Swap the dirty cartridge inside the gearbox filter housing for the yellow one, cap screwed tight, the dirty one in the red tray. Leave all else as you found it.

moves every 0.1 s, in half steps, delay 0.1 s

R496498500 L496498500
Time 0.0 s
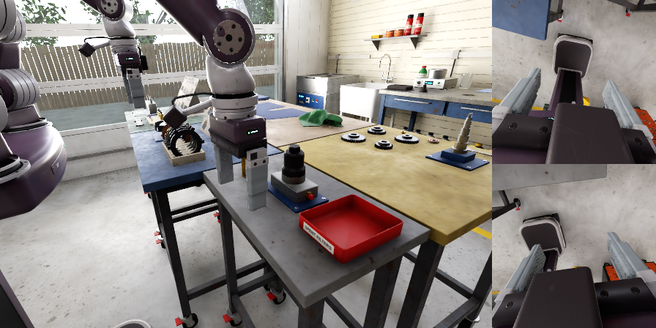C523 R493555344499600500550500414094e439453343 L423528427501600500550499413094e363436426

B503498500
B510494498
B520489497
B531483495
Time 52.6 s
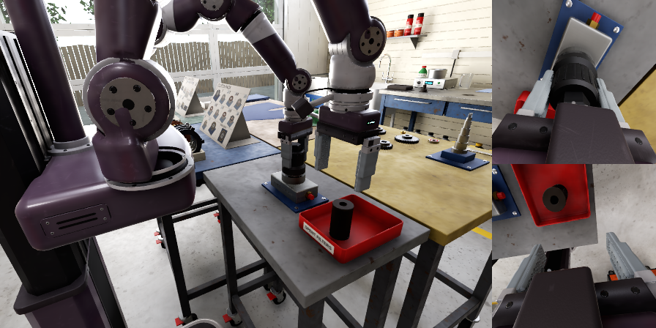C523 R541557358499600500543501410091e497446347 L533576420501600499583500556059e482471422

L498498500500610500500
L498498500500610500500
L500498500500608500500
L500498500500610500500
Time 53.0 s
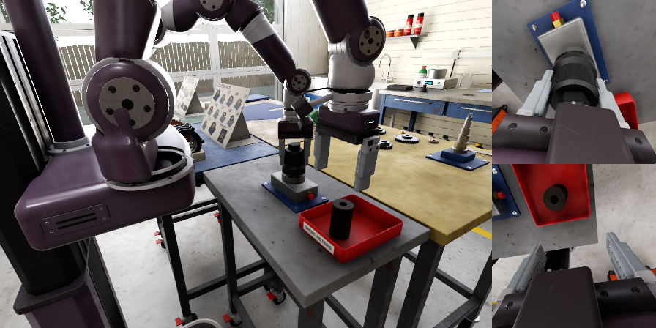C523 R541557358499600500543501410091e497446347 L533576420501600500595499468059e482471422

L502498500500612500500
L502498500500608500500
L502498500500610500500
L504498498500610500500
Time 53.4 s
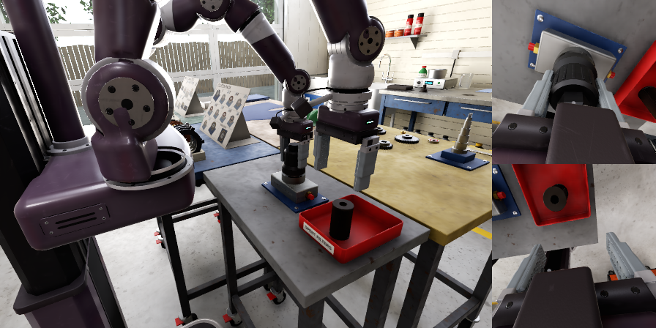C523 R541557358499600500543501410091e497446347 L532576420500600500549500413059e482471422

L504498498500610500500
L504498498500608500500
L504498496500608500500
L504498496498612500500
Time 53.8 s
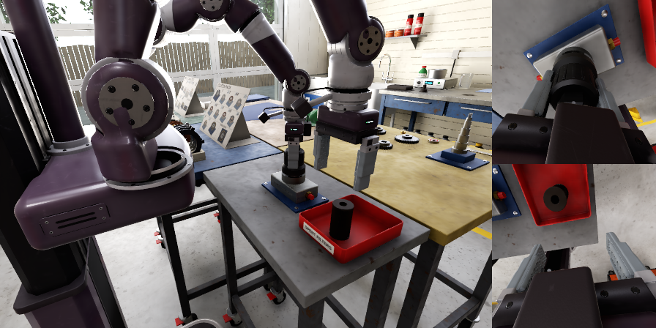C523 R541557358499600500543501410091e497446347 L532576421500600500469500405059e482471422

L504498494498612500500
L502500496500610498500
L502500494500610498500
L502500494500610500500
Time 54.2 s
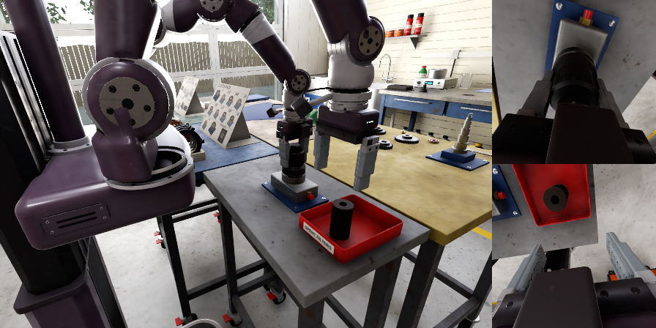C523 R541557358499600500543501410091e497446347 L533576421500600500409500459059e482471422

L500500494500610500500
L500500494500610500500
L500500494500606500500
L498498494500588500500
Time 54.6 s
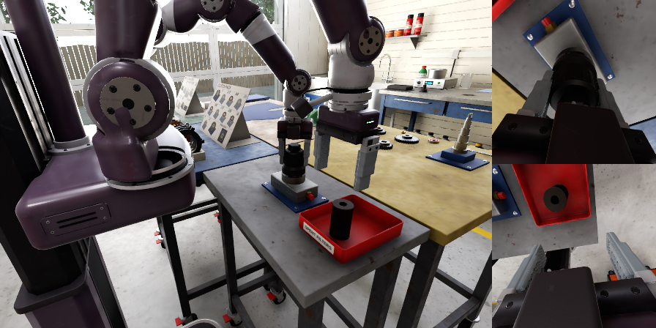C523 R541557358499600500543501410091e497446347 L533576421500600500408500540059e482471422

L498498494500562500500
L498498494500534500500
hold
hold
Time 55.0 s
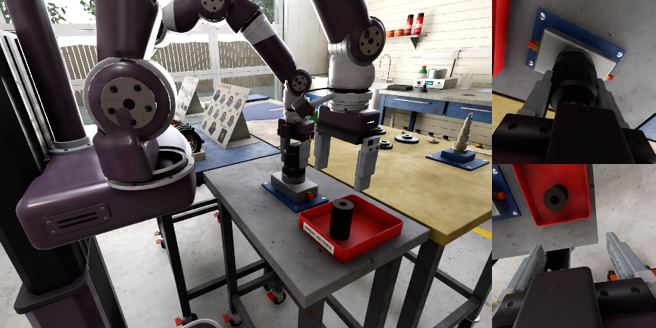C523 R541557358499600500543501410091e497446347 L533576421500600500438500579059e482471422

L498498494500484500511
L498498494500462500500
L498498496500430500500
L498500500500404500500
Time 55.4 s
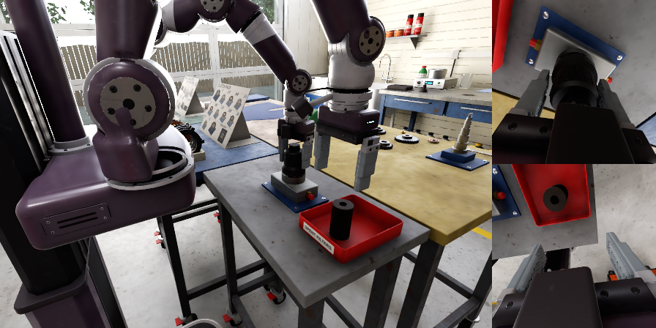C523 R541557358499600500543501410091e497446347 L533576420500600500429500571070e482471422

L498500502500392500500
L498498502500390500500
L496498502500392500500
L496498500500392500500
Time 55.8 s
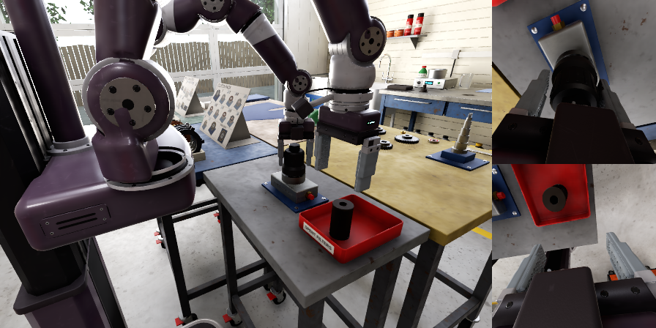C523 R541557358499600500543501410091e497446347 L533576420500600499400500501070e483471422

L498498500500392500500
L498498500500390500500
L496498500500390500500
L496498500500390500500
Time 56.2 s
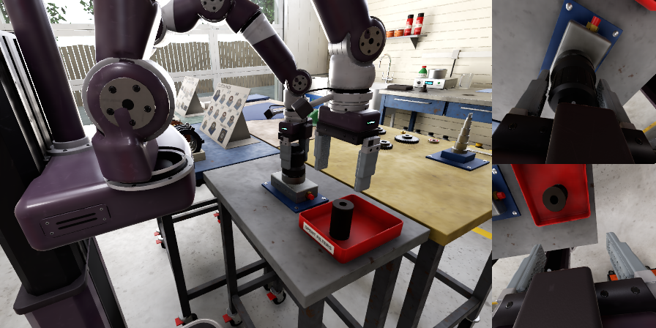C523 R541557358499600500543501410091e497446347 L533576420501600499439500420070e482471422

L498498500500392500500
L498498500500390500500
L498498500500390500500
L498498500500390500500
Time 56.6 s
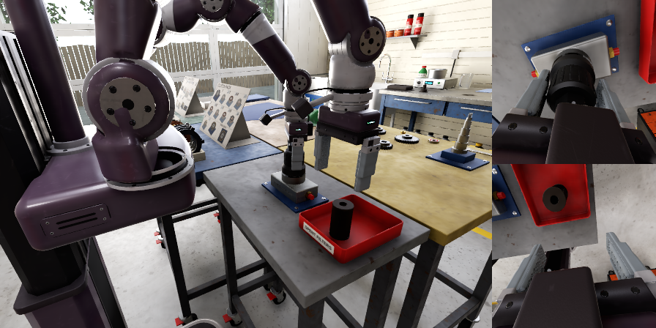C523 R541557358499600500543501410091e497446347 L533576420501600499507499400070e482471422

L498498500500390500500
L496498500500390500500
L496500502500392500500
L498500502500390500500
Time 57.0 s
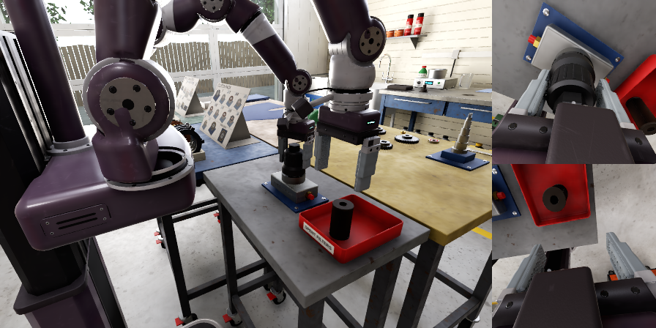C523 R541557358499600500543501410091e497446347 L533576420501600500578499438070e482471422

L498498500500390500500
L498498500500390500500
L496498500500390500500
L496498500500394500500
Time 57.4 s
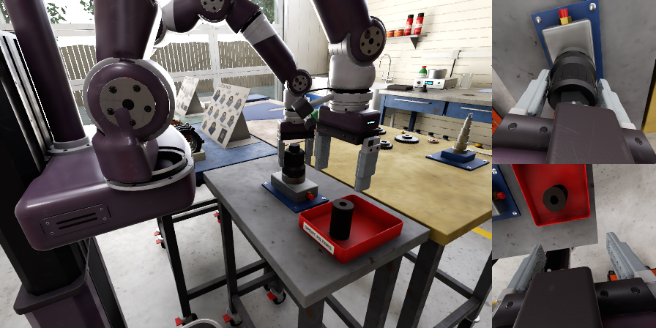C523 R541557358499600500543501410091e497446347 L533576420500600499597500526070e482471422

L498498500502412498500
L498498500502440498460
L498498500500482500460
L496498500500524500460
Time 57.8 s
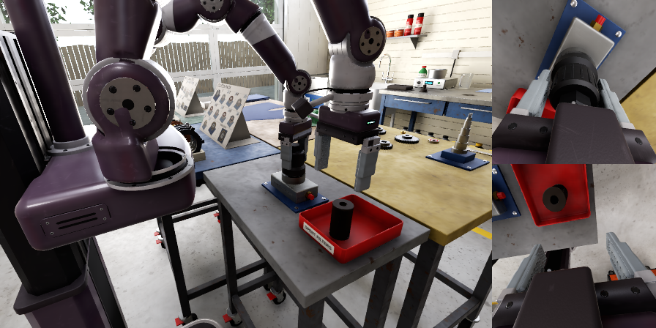C523 R541557358499600500543501410091e497446347 L533576420501600500569499572060e482471422

L496498500500566500490
L496498500500596500490
L496498500500608500490
L498498500500610500500
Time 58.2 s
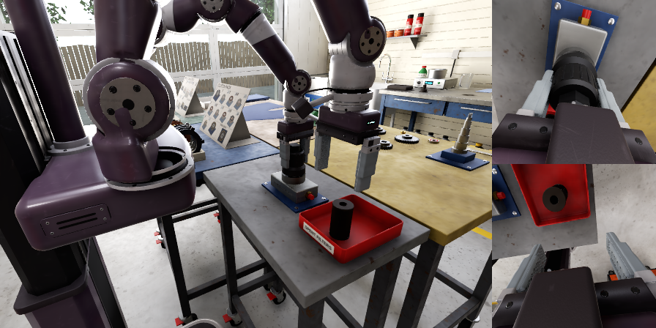C523 R541557358499600500543501410091e497446347 L533576420501600500592499538059e482471422

L498498500500610500500
L498498500500610500500
L500498500500610500500
L500498500500610500500
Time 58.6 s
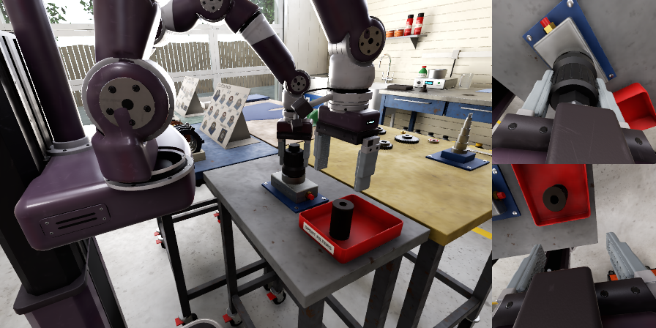C523 R541557358499600500543501410091e497446347 L533576420501600500585499448059e482471422

L502498500500610500500
L502498500500610500500
L502498500500610500500
L504498498500610500500
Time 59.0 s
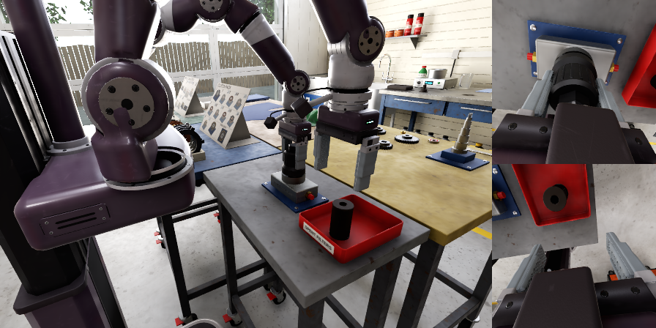C523 R541557358499600500543501410091e497446347 L532577420501600499529499404059e482471422

L504498498500610500500
L504498498500608500500
L504498496500608500500
L504498496500610500500
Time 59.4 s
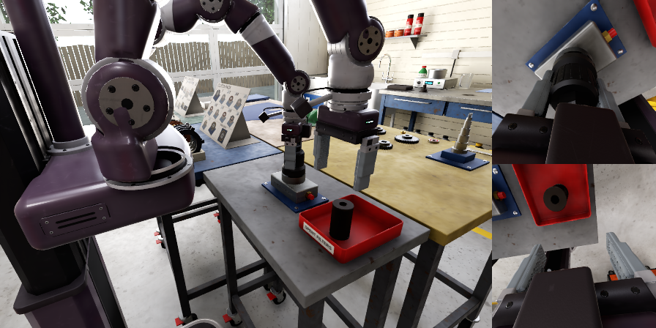C523 R541557358499600500543501410091e497446347 L533577421501600500441500420059e482471422

L504498494500612500500
L502498494500610500500
L502498494500610500500
L502498494500610500500
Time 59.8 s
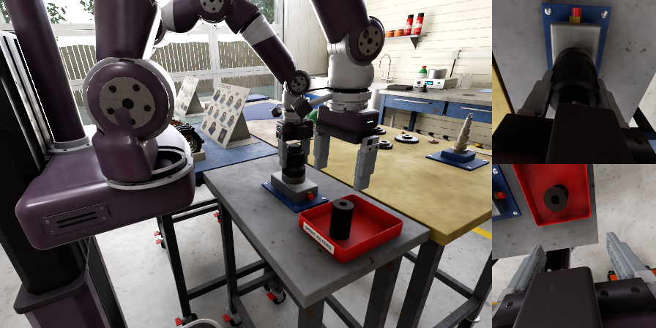C523 R541557358499600500543501410091e497446347 L533577421501600500402500480059e482472422

L500498494500610500500
L500498494500606500500
L498498494500586500500
L498498494500562500500
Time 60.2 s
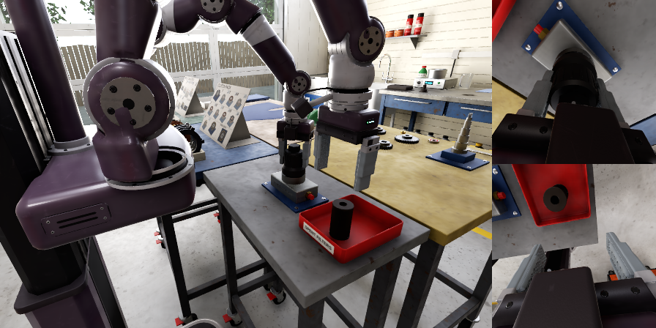C523 R541557358499600500543501410091e497446347 L533577421501600500424501565059e482472422

L498498494500534500500
hold
hold
L498498494500484500511
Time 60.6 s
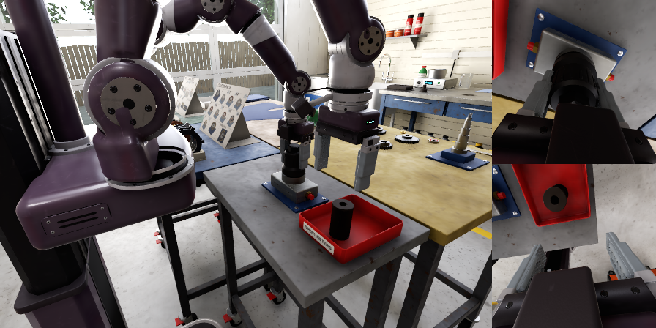C523 R541557358499600500543501410091e497446347 L533577421501600500439501580059e482472422

L498498494500464500500
L498498496500434500500
L496498500500408500500
L496500502500396500500
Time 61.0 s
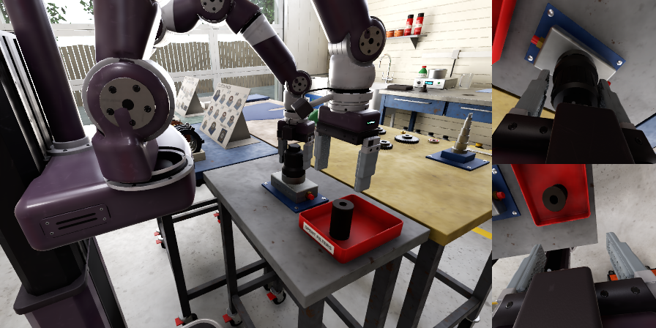C523 R541557357499600501543501410091e497446347 L533577420501600500415501553070e482472422

L498500502500396500500
L498498500500394500500
L496498500500396500500
L496498500500396500500
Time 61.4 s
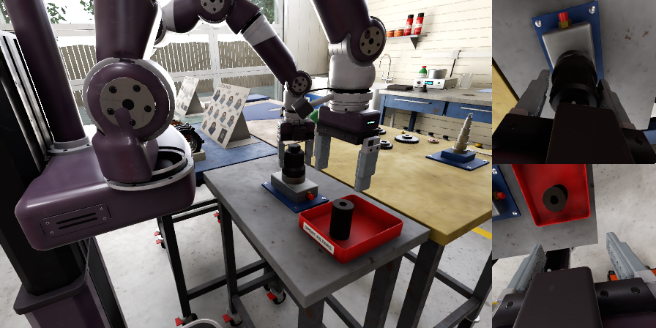C523 R541557358499600500543501410091e497446347 L533577420501600500401501486070e482472422

L498498500500396500500
L498498500500396500500
L498498502500396500500
L496498502500394500500
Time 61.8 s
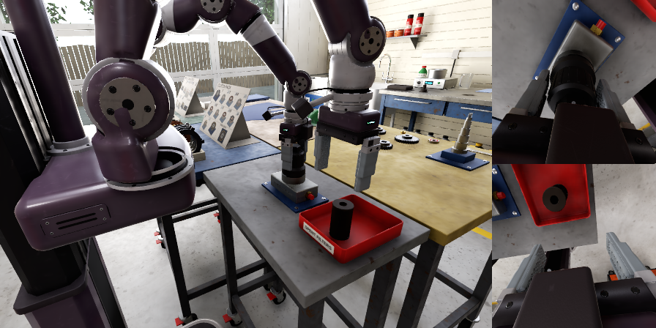C523 R541557358499600500543501410091e497446347 L533577420501600500440500420070e482472422

L496498500500396500500
L498498500500396500500
L498498500500396500500
L498498500500394500500
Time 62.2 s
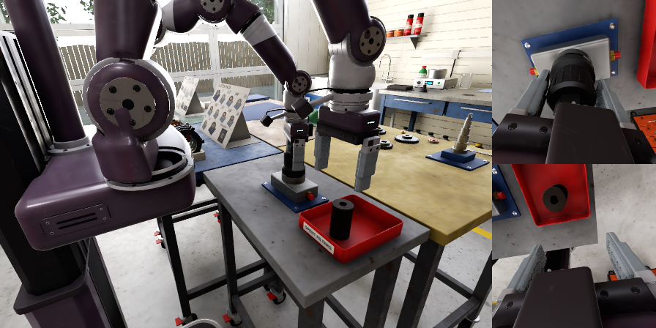C523 R541557358499600500543501410091e497446347 L533577420501600500514500401070e482472422

L496498500500394500500
L496498500500396500500
L498500500500396498500
L498500500500396498500
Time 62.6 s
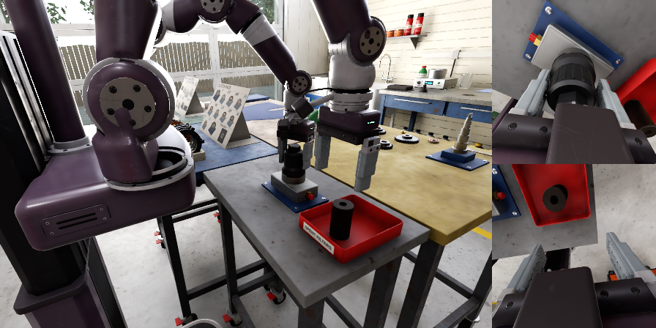C523 R541557358499600500543501410091e497446347 L533577420500600500581500441070e482472422

L496498500500396500500
L498498502500394500500
L498498502500400500500
L498498500500416500500
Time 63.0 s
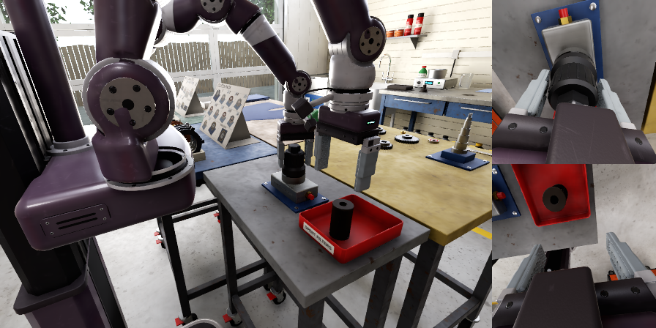C523 R541557358499600500543501410091e497446347 L533577420501600500599499516070e482472422

L498498500500442500460
L496498500500482500460
L496498500500522500460
L498498500500562500490
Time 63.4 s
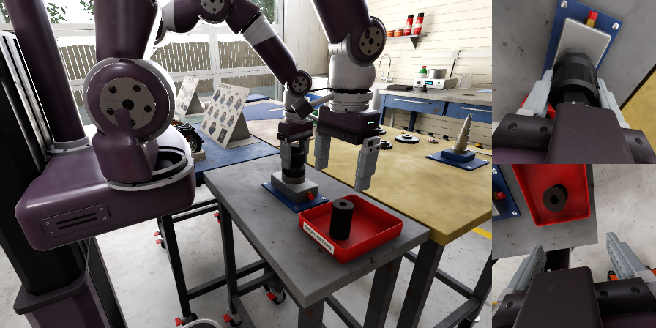C523 R541557358499600500543501410091e497446347 L533577420500600499583500555060e482472422

L498498500500590498490
L498498502500602498490
L498498502500604500500
L500498502500602500500
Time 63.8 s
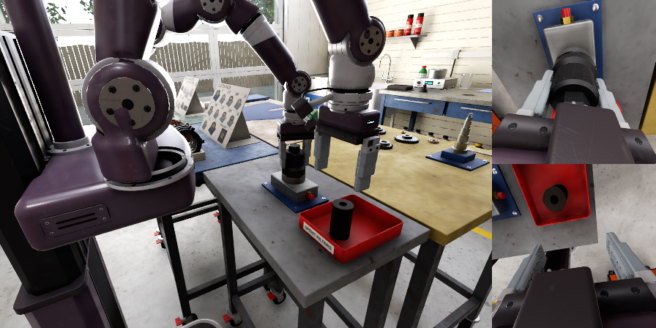C523 R541557358499600500543501410091e497446347 L533577420500600500600500499059e482472422

L500498502500602500500
L502498502500602500500
L502498500500602500500
L502498500500604500500
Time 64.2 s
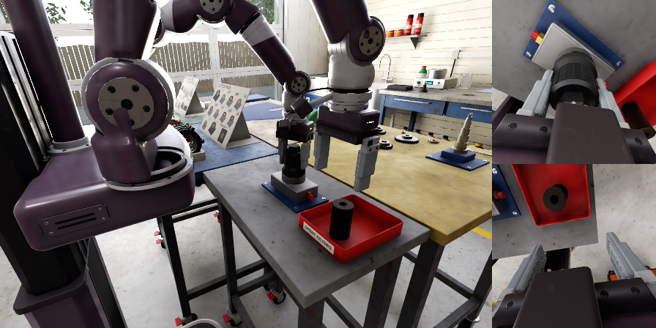C523 R541557358499600500543501410091e497446347 L533577420500600500571500430059e482472422

L504498500500602500500
L504498498500602500500
L504498498498604500500
L504498498498602500500
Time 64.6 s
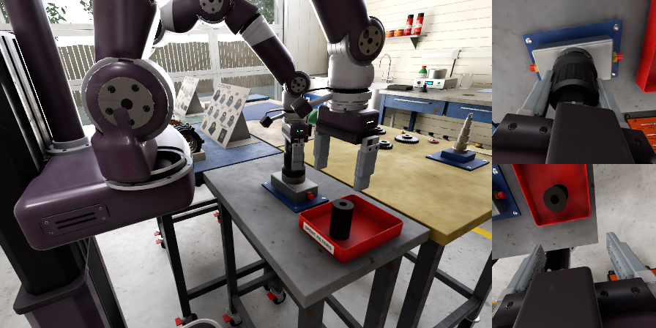C523 R541557358499600500543501410091e497446347 L532577421500600500502500400059e482472422

L504498496500602498500
L504498496500602498500
L502498496500602500500
L502498494500604500500
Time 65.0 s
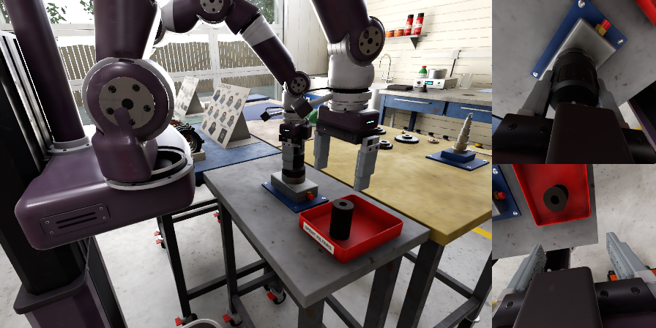C523 R541557358499600500543501410091e497446347 L533577421501600500424500434059e482472422

L502498494500602500500
L502498494500602500500
L500498494500602500500
L500498494500604500500
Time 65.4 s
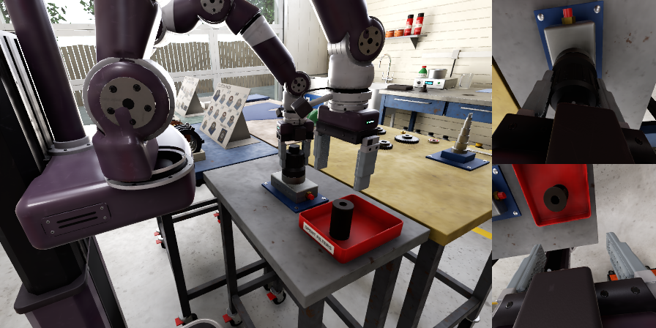C523 R541557358499600500543501410091e497446347 L533577421501600500400501506059e482472422

L500498494500600500500
L498498494500580500500
L498498494500558500500
L498498494500546500500
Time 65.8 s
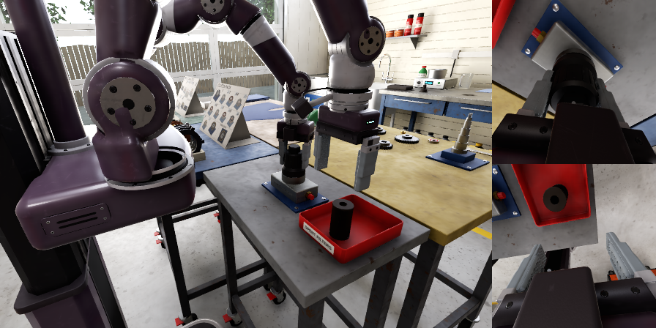C523 R541557358499600500543501410091e497446347 L533577421501600500420501560060e482472422

L495498492500542500500
L500498496500524498490
L500498496500510500490
L500498496500504500490
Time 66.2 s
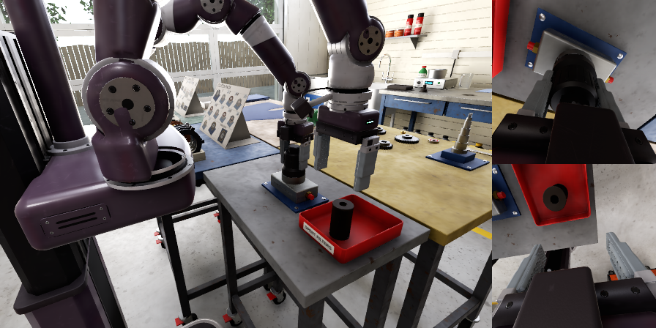C523 R541557358499600500543501410091e497446347 L533577421501600500437501578059e482472422

hold
L500498496500504500500
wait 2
L500498496500504500516
hold
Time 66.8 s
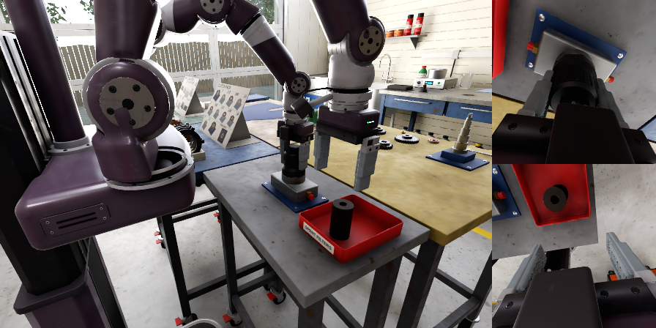C523 R541557358499600500543501410091e497446347 L533577421501600500438501578066e482472422

hold
hold
L496484502500500500519
L496462502
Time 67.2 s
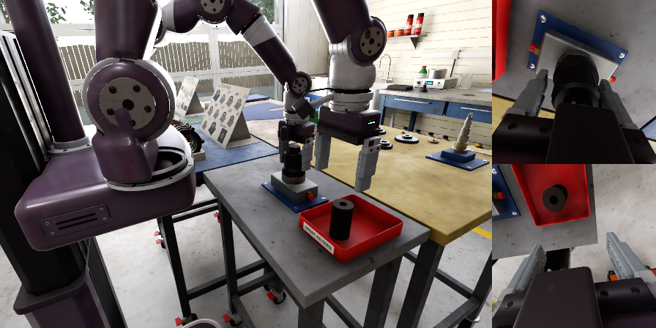C523 R541557358499600500543501410091e497446347 L533576420501600500439500579094e482471422

L496434502500498500500
L498410502500496500500
L486402505
L463408513
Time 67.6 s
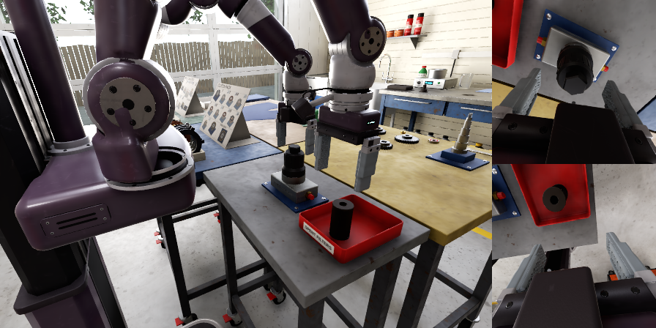C523 R541557358499600500543501410091e497446347 L533562420501600500438501578094e478464422

L447426520500498500500
L440448523500496502500
L443468518500496502500
L459480513
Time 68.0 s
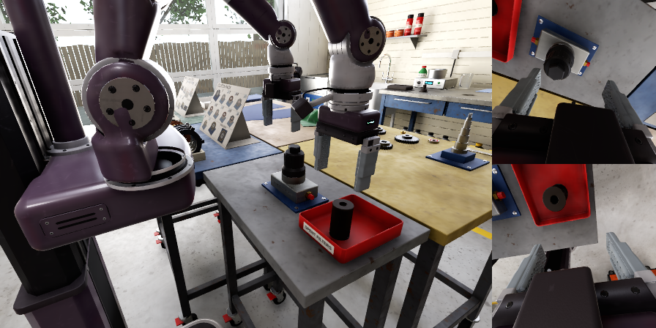C523 R541557358499600500543501410091e497446347 L522548424501600500436501577094e466452424

L477490508500498502500
hold
L496498500
hold
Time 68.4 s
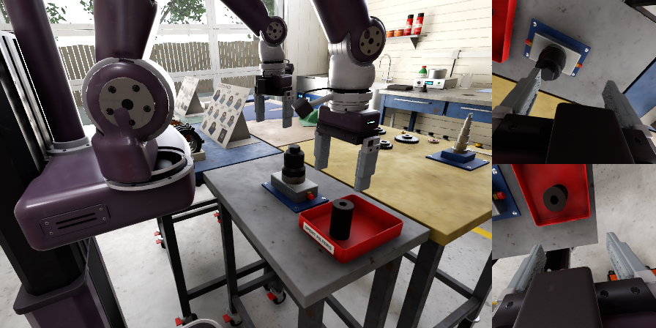C523 R541557358499600500543501410091e497446347 L518546426501600500435501576094e461449425

hold
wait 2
L496500504
hold
L496498502
